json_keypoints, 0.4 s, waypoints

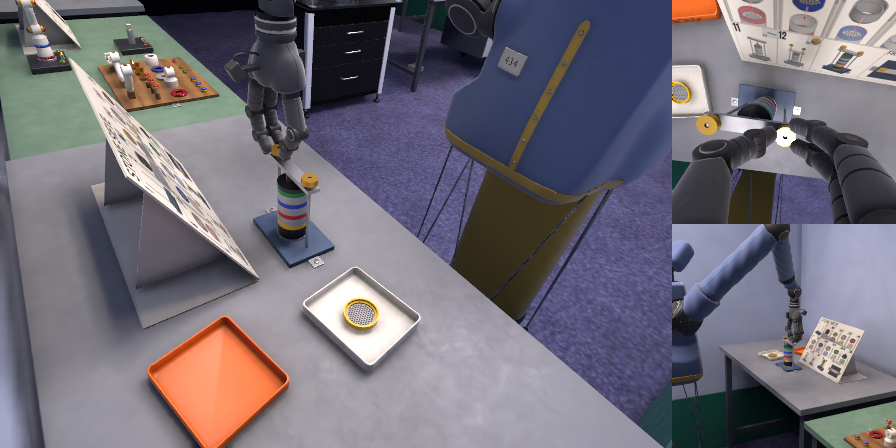R 683 -117 1000, -1 0 -100, 10 -100 0, 15, tips 0 -21 176, 15 16 178, -15 19 178. Base. Camera 968 431 1347, -47 -60 -65, -82 56 8
{"arm": {"points": [683.9, -117.3, 1120.5, 681.4, -99.3, 1000.5, 684.7, -134.6, 1000.4], "thumb": [0.0, -20.5, 175.9], "index": [15.2, 15.6, 177.6], "middle": [-15.2, 19.2, 177.7]}, "base": [0.0, 0.0, 0.000]}

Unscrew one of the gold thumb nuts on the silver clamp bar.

{"arm": {"points": [682.3, -117.0, 1122.4, 673.5, -109.8, 1002.5, 689.4, -123.3, 1002.4], "thumb": [0.0, -5.8, 170.0], "index": [15.2, 3.7, 172.8], "middle": [-15.2, 5.0, 172.3]}}
